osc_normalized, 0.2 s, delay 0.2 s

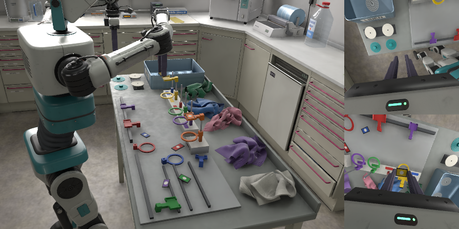R 518 44 207, 3 0 -100, 24 97 0, 40. L 400 329 255, 0 0 -100, -31 -95 0, 24. Base. Camera -183 -1126 738, 48 73 -49, 85 -53 3

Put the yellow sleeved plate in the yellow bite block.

[0.014, 0.003, -0.018, 0.000, 0.000, 0.000, 0.42, 0.000, 0.000, 0.000, 0.000, 0.000, 0.000, 0.62, 0.000, 0.000, 0.000]
